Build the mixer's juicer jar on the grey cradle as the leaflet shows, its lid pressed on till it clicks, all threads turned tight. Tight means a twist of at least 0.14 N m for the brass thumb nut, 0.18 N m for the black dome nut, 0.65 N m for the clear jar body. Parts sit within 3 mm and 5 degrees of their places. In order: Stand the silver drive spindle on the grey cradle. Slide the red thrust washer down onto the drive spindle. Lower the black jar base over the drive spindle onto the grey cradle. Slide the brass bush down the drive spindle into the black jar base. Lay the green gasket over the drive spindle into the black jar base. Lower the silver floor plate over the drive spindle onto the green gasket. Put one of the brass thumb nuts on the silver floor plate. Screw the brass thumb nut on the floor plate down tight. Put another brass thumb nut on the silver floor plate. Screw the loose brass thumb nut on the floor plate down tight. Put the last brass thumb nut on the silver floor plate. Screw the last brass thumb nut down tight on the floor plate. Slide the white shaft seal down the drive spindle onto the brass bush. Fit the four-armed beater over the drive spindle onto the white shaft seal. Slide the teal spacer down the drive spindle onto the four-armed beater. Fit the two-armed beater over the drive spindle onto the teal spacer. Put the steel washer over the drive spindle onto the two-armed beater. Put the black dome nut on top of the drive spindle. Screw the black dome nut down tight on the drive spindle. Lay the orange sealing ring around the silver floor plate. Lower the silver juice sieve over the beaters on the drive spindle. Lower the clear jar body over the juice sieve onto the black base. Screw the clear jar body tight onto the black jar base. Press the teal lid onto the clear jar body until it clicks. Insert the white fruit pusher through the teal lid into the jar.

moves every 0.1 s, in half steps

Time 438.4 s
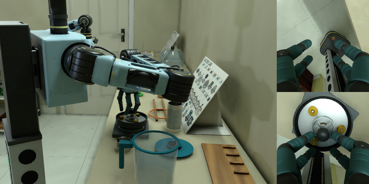C517 R490602516496600497556500417030t519477631i519523631m481522631r481477631e529555451 L432574613500600500584500446042t518529631i519471631m481471631r481529631e362549607

R518500483500344500500
R521500488500344500500
R522500492500344500500
R521498498500344500500
R522498503500344500500
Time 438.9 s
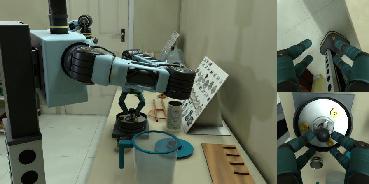C517 R495602515501600495599500512030t519477631i519523631m481522631r481477631e529553449 L432574613500600500584500446042t518529631i519471631m481471631r481529631e362549607

R519498506500344500500
R518500512500342500500e501482504
R513500515500342500500e503478503
R508500518500342500500t500503499i500497499m500497500r500505499e503482505
R504500519500344500500t500507498i500491498m500492498r500510497
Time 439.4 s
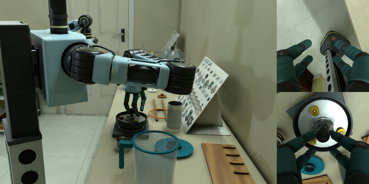C517 R498602517505600498534500594029t519477631i519523631m481522631r481478631e530549450 L432574613500600500584500446042t518529631i519471631m481471631r481529631e362549607

R503498517500370500500t500505500i500496501m500496501r500506500
R500498510500416500500t500503501i500497501m500497501
Rt500499501i500500501m500501501r500499501
R500500500t500508497i500486494m500487495r500512495
Rt500517492i500474487m500476488r500524488
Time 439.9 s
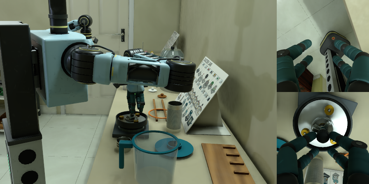C517 R498602520505600501477500597021t519481631i519518631m481516630r481485630e530548451 L432574613500600500584500446042t518529631i519471631m481471631r481529631e362549607

Rt500519491i500472485m500474486r500526486
R502500492500526500500t500519492i500473487m500483491r500517491
R503502484500572500500t500514495i500477490m500489495r500511495
R505504478500616500500t500508498i500486495m500497499r500503499
R503506474500642498500t500507498i500488496m500498500r500501500
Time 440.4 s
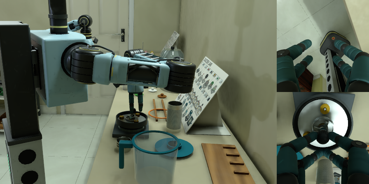C517 R499603519505600499507500600017t519483630i519517630m481507627r481495627e530549450 L432574613500600500584500446042t518529631i519471631m481471631r481529631e362549607

R499506475500650498500t500509498i500486496m500496499r500504499
R495506476500654498500t500510496i500484494m500494497r500506497
R490506481500656500500t499512496i500482493m500492496r500508496
R485506483500656500500r500508496
R482506488500656500500t500512496i500480492m500491496r500509496
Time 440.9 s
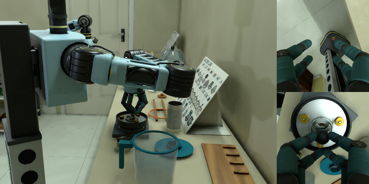C517 R497603515502600496591500542017t518483630i519516630m481507627r481495627e529552448 L432574613500600500584499446042t518529631i519471631m481471631r481529631e362549607

R479506491498656500500i500481492
R478506495498656500500r500508496
R479506502498656500500i500483493m500492496
R480506506500654500500
R483504511500654500500t500511497i500484494m500493497r500507497
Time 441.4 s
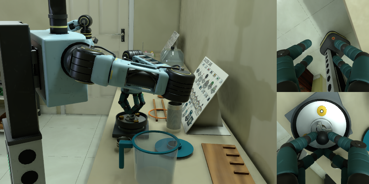C517 R493603515497600496580500439016t519483630i519516630m481507627r481495627e529555449 L432574613500600500584500446042t518529631i519471631m481471631r481529631e362549607

R487504514500654502500r500506497e496514509
R490504518500656502500m500494497e497512512
R496504520500656502500t500510496i500486494r500505497
R500504520500656500500t500509497i500487495m500496498r500504498
R504504519500656500500t500508497i500488496m500497498r500503498
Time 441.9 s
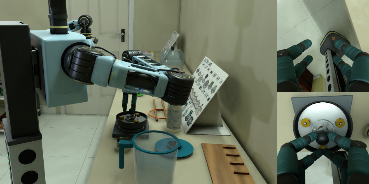C517 R491603519495600500494500400016t519484630i519516630m481507627r481494627e528558451 L432574613500600500584500446042t518529631i519471631m481471631r481529631e362549607

R508502518500656500500m500497499r500503499
R513502517500656500500i500489497m500497499
R517504514502654500500i500488496
R520504510502654500500
R523504505502654500500
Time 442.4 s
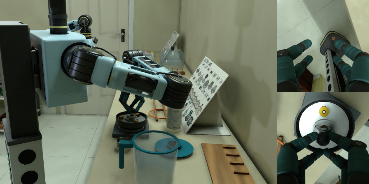C517 R494603522499600504405500468016t519485630i519516630m481507628r481494628e527561452 L432574613500600500584500446042t518529631i519471631m481471631r481529631e362549607

R525504499502656500500
R526504495500656498500t500505499i500488496m500498499r500502499
R522504494500630498500
R515504497500584498500
R511504498
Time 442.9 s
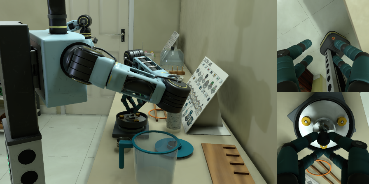C517 R497603522502600504417500555016t519485630i519517630m481507628r481494628e526564451 L432574613501600500584499446042t518529631i519471631m481471631r481529631e362549607

Rt500504499i500489497m500499500r500501500
hold
R506506499i500490498
Rt500503499i500492498m500500499r500500499
R504502501t500501500i500497499m500500499r500500499
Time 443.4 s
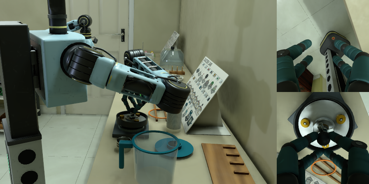C517 R498603522503600504423500564016t519485630i519518630m481508628r481493628e526565451 L432574613501600500584499446042t518529631i519471631m481471631r481529631e362549607

R502498500t500499500i500500499m500501500r500499500
R498496502t500497500i500502500m500503501r500497501
R494496501t500495500i500504500m500505501r500495501
R492496500t500493500i500506500m500510502r500489502
Rt500493500i500506500m500511502r500488502
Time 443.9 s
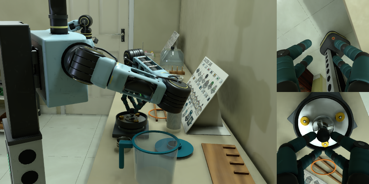C517 R498603522503600504423500564025t519481630i519522631m481511629r481490628e526564452 L433574613500600500584500446042t518529631i519471631m481471631r481529631e362549607

Rt500497501i500502501m500509502r500490502
Ri500499500m500506501r500493501
Rr500496501
Ri500498500
hold
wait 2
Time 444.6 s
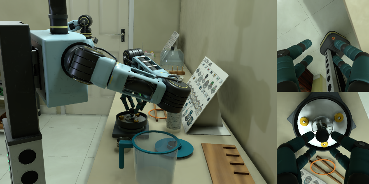C517 R497602522503600504423500564031t519476631i519523631m481522631r481478631e526564453 L432574613500600500584500446042t518529631i519471631m481471631r481529631e362549607

R498500498500492500500
R494500501500452500500
R487500503500406500500
R481498504500370500500m500501500
R477498501500352500500
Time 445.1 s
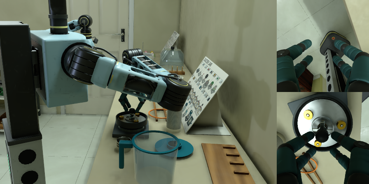C517 R495602523501600505402500519031t519476631i519523631m481523631r481478631e526563453 L432574613500600500584500446042t518529631i519471631m481471631r481529631e362549607

R476498497500346500500
R477500491500346500500
R480500488500346502500
R481500484500346502500
R486500481500344502500
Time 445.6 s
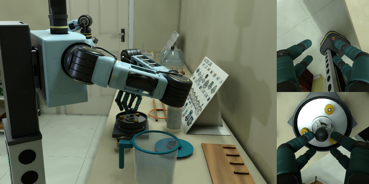C517 R491602522496600503438500422031t519476631i519523631m481523631r481478631e527560453 L432574613500600500584500446042t518529631i519471631m481471631r481529631e362549607

R489498477502344500500
R495498474502344500500
R500498473500344500500
R505500475500346500500
R509500477500346500500
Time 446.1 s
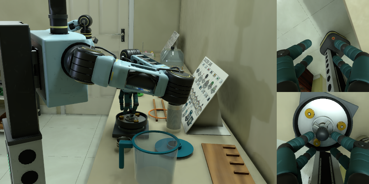C517 R490602517496600498541500409030t519476631i519523631m481523631r481478631e528557451 L432574613500600500584500446042t518529631i519471631m481471631r481529631e362549607

R512500480500346500500
R516498483500344500500
R519498488500344500500
R521500490500344500500
R521500496500344500500
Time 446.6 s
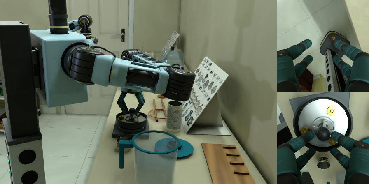C517 R494602515500600495600500494030t519476631i519523631m481523631r481478631e529554450 L432574613500600500584500446042t518529631i519471631m481471631r481529631e362549607

R522500501500346500500
R521498507500346500500
R518498510500346500500e504476501
R514500513500344500500e503478503
R511500517500344500500t500501499
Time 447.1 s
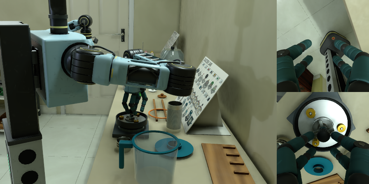C517 R498602516504600497561500579030t519476631i519523631m481523631r481478631e529550449 L432574613500600500584500446042t518529631i519471631m481471631r481529631e362549607

R506500518500344500500t500505499i500494499m500495499r500506499
R504498519500352498500t500505500i500496500m500496500r500505500
R501498515500392498500i500496500
Rt500504501i500496501m500497501r500504501
R498500500500476500500t500499500i500501500m500497501
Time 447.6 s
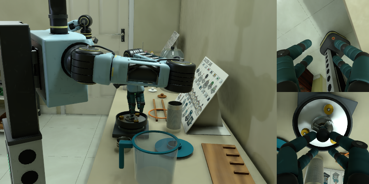C517 R499602520505600501478500597022t519481631i519520631m481519631r481483631e530548451 L432574613500600500584500446042t518529631i519471631m481471631r481529631e362549607

R498500498t500502499i500498499m500499500r500501499
Rt500510496i500485494m500488495r500513494
R499500496500508500500t500518493i500475489m500478490r500523489
R502502490500544500500t500519492i500472487m500476488r500524488
R506504483500586500500m500484492r500515492
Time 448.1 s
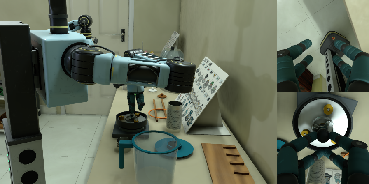C517 R499603520505600500486500599018t519484630i519518631m481507627r481496626e530549451 L432574613500600500584500446042t518529631i519471631m481471631r481529631e362549607

R507506479500618500500t500516494i500475490m500489495r500511495
R503506476500632500500t500514495i500477491m500491496r500509496
R499506477500638500500t499513495i500479491m500492496r500508496
R494506478500640500500t499512496i500480492m500493497r500506497
R490508481500642498500t500511496i500481493m500494497r500505497
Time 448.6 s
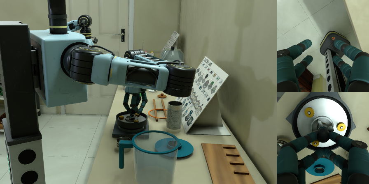C517 R498603516503600497571500571018t518484630i519518630m481507627r481496627e529551448 L432574613501600500584499446042t518529631i519471631m481471631r481529631e362549607

R489506483498634498500t500511497i500482494m500495498r500505498
R492506488498598498500i500483494r500504498
hold
Rt500511496m500496498
R503506495500508500500i500485494r500503498
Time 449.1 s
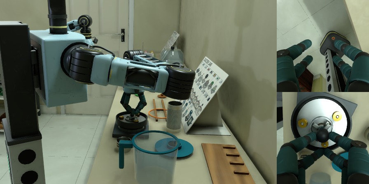C517 R496603515501600495596500527018t518483631i519517631m481508627r481495627e529553448 L432574613500600500584499446042t518529631i519471631m481471631r481529631e362549607

Rt500510497i500486495m500497499r500503499
Rt500511497
Rt500512496i500484494m500495498r500505498
R499506496498524498500m500494497
R493506494498566500500
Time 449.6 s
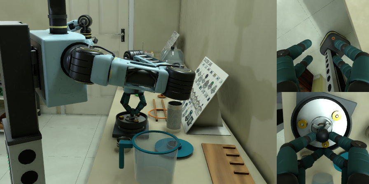C517 R496603515501600496598500519018t518482631i519517630m481508627r481495627e529553448 L432574613500600500584499446042t518529631i519471631m481471631r481529631e362549607

R487506495498604500500i499484494m500495498
R484506499498628500500
R483506503498636500500
R485504505498640500500
R488506508498642500500
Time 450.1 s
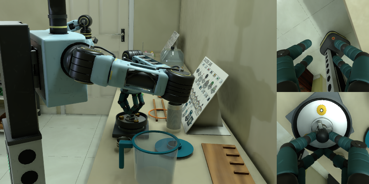C517 R492603515497600497578500437018t518482631i519517630m481508628r481495627e528556449 L432574613500600500584500446042t518529631i519471631m481471631r481529631e362549607

R489506512498642500500
R494506511500618500500i499485495r500504498
R497506505500576500500i499485495
Ri499485495
Ri499485495
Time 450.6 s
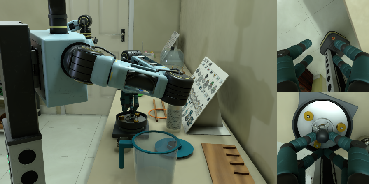C517 R491603518495600499526500404018t518482631i519517630m481508628r481495627e528558450 L432574613500600500584500446042t518529631i519471631m481471631r481529631e362549607

Ri498485495
Ri498485494
R502504498500508500500i498485494
R502504502500544502500i498485495
R502504509500586502500i498485495
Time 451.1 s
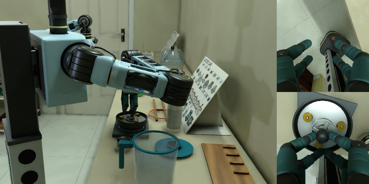C517 R491603518495600500514501401018t518482631i519517630m481508628r481495627e528558450 L432574613500600500584500446042t518529631i519471631m481471631r481529631e362549607

R503504515500618502500i498485495
R507506516500634500500i498485494
R511506517500640500500i498484494
R513504515500640500500t501511497i498484494m500496498
R518504512500640500500i497484494
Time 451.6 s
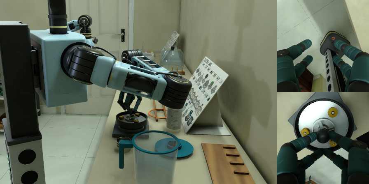C517 R492603522497600503437500423018t518483630i519518631m481508628r481495627e527561452 L432574613500600500584500446042t518529631i519471631m481471631r481529631e362549607

R519504508500634500500t501510497i497484494r500503498e498508500
R515504505502598500500t501509497i497485495m500497499r500503499
R510504502502556500500t501508497i497485495m500498499r500502499
Rt501507498i497486496r500501500
Ri497486495m500499499
